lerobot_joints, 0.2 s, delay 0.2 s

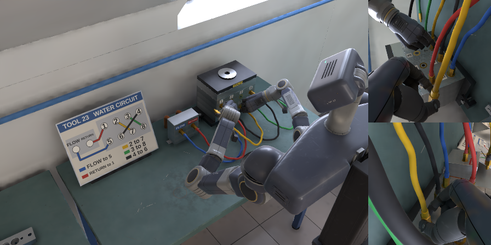R joints 19 43 11 50 45 -80 -147, 662 -298 56, 75 1 -66, -10 99 -11, 2, tips 18 35 124, 15 61 125, 7 45 62, -10 43 55, -22 42 51. L joints 5 50 -61 77 24 -47 -50, 616 -98 148, 81 8 -58, -1 99 12, 4, tips 16 -33 124, 17 -60 126, 7 -45 62, -10 -43 55, -22 -42 51. Torso joints 656. Base. Camera -327 757 1220, 61 -43 -67, -57 -82 0
{"right_j1.pos": 19.1, "right_j2.pos": 43.1, "right_j3.pos": 11.0, "right_j4.pos": 50.1, "right_j5.pos": 45.1, "right_j6.pos": -79.8, "right_j7.pos": -146.8, "right_grip.pos": 2, "right_thumb_x.pos": 17.7, "right_thumb_y.pos": 35.4, "right_thumb_z.pos": 123.6, "right_index_x.pos": 15.4, "right_index_y.pos": 60.8, "right_index_z.pos": 125.3, "right_middle_x.pos": 6.7, "right_middle_y.pos": 44.8, "right_middle_z.pos": 62.5, "right_ring_x.pos": -9.9, "right_ring_y.pos": 43.1, "right_ring_z.pos": 55.4, "right_little_x.pos": -22.1, "right_little_y.pos": 42.4, "right_little_z.pos": 50.5, "left_j1.pos": 4.7, "left_j2.pos": 50.0, "left_j3.pos": -61.1, "left_j4.pos": 76.7, "left_j5.pos": 23.9, "left_j6.pos": -47.0, "left_j7.pos": -50.2, "left_grip.pos": 4, "left_thumb_x.pos": 15.5, "left_thumb_y.pos": -33.2, "left_thumb_z.pos": 123.8, "left_index_x.pos": 16.8, "left_index_y.pos": -59.5, "left_index_z.pos": 125.8, "left_middle_x.pos": 6.6, "left_middle_y.pos": -45.0, "left_middle_z.pos": 62.1, "left_ring_x.pos": -10.4, "left_ring_y.pos": -43.3, "left_ring_z.pos": 55.4, "left_little_x.pos": -21.9, "left_little_y.pos": -42.2, "left_little_z.pos": 50.8, "t1.pos": 656.1, "forward.pos": 0.0, "left.pos": 0.0, "turn_left.pos": 0.0}

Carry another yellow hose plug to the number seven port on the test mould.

{"right_j1.pos": 19.0, "right_j2.pos": 43.1, "right_j3.pos": 11.0, "right_j4.pos": 50.2, "right_j5.pos": 45.2, "right_j6.pos": -79.5, "right_j7.pos": -146.8, "right_grip.pos": 9, "right_thumb_x.pos": 18.5, "right_thumb_y.pos": 31.2, "right_thumb_z.pos": 123.8, "right_index_x.pos": 16.0, "right_index_y.pos": 66.1, "right_index_z.pos": 125.8, "right_middle_x.pos": 6.7, "right_middle_y.pos": 44.8, "right_middle_z.pos": 62.6, "right_ring_x.pos": -10.1, "right_ring_y.pos": 43.5, "right_ring_z.pos": 56.0, "right_little_x.pos": -21.8, "right_little_y.pos": 42.5, "right_little_z.pos": 50.7, "left_j1.pos": 4.8, "left_j2.pos": 49.9, "left_j3.pos": -61.1, "left_j4.pos": 77.0, "left_j5.pos": 23.7, "left_j6.pos": -47.2, "left_j7.pos": -50.1, "left_grip.pos": 0, "left_thumb_x.pos": 16.9, "left_thumb_y.pos": -48.3, "left_thumb_z.pos": 118.8, "left_index_x.pos": 17.8, "left_index_y.pos": -44.6, "left_index_z.pos": 120.3, "left_middle_x.pos": 6.6, "left_middle_y.pos": -45.0, "left_middle_z.pos": 62.2, "left_ring_x.pos": -10.5, "left_ring_y.pos": -43.4, "left_ring_z.pos": 55.1, "left_little_x.pos": -21.3, "left_little_y.pos": -42.2, "left_little_z.pos": 51.1, "t1.pos": 656.2, "forward.pos": -0.1, "left.pos": -0.1, "turn_left.pos": 0.0}
